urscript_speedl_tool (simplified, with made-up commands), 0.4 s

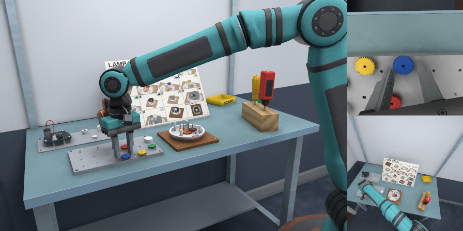R -166 380 787, 0 100 0, -79 0 -62, 35. Base. Camera 410, -1 32 95, 100 3 0

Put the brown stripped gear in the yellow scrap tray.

speedl(in_tool([0.002, -0.096, -0.076, 0.01, -0.01, -0.38]), a=5)
rq_move(173)
set_base([0.000, 0.000, 0.000])
